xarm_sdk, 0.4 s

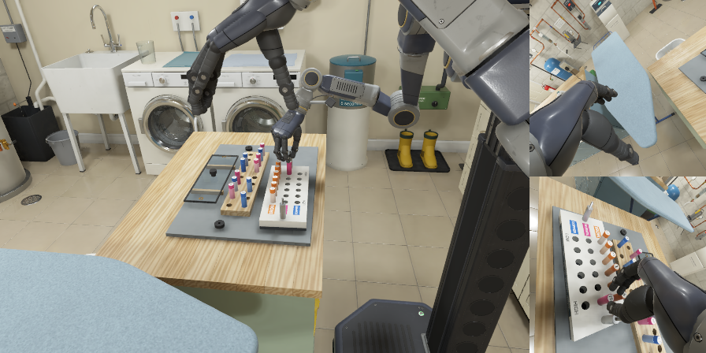R 419 -188 107, 0 0 -100, 61 79 0, 17, tips 15 30 125, 25 61 125, 6 63 126, -10 42 56, -22 41 51. L 420 362 471, 0 0 -100, -100 0 0, 96, tips 15 12 123, 21 -106 124, 4 -106 125, -13 -107 122, -28 -104 102. Base. Camera 321 816 627, 15 -85 -50, -99 -15 -5
right.set_servo_cartesian([418.7, -187.6, 107.0, -179.9, 0.1, 142.1])
right.set_gripper_position(150)
right.move_thumb(15.0, 30.4, 124.7)
right.move_index(24.6, 61.3, 125.4)
right.move_middle(6.0, 63.4, 126.0)
right.move_ring(-9.9, 41.8, 56.4)
right.move_little(-21.9, 41.5, 50.9)
left.set_servo_cartesian([419.9, 361.7, 471.3, 179.8, -0.1, -90.0])
left.set_gripper_position(850)
left.move_thumb(15.1, 12.0, 123.1)
left.move_index(21.1, -105.7, 124.2)
left.move_middle(4.0, -106.2, 125.3)
left.move_ring(-12.5, -106.9, 121.5)
left.move_little(-28.1, -104.4, 102.2)
base.move(0.0, 0.0, 0.0)

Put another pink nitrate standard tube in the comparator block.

right.set_servo_cartesian([468.7, -171.8, 150.0, -180.2, 0.0, 136.9])
right.set_gripper_position(190)
right.move_thumb(15.1, 28.0, 124.7)
right.move_index(23.6, 64.3, 125.4)
right.move_middle(6.0, 65.3, 125.0)
right.move_ring(-9.8, 39.8, 62.6)
right.move_little(-20.9, 39.5, 55.9)
left.set_servo_cartesian([419.8, 361.3, 471.5, 179.9, -0.1, -90.0])
base.move(0.1, 0.0, 0.0)
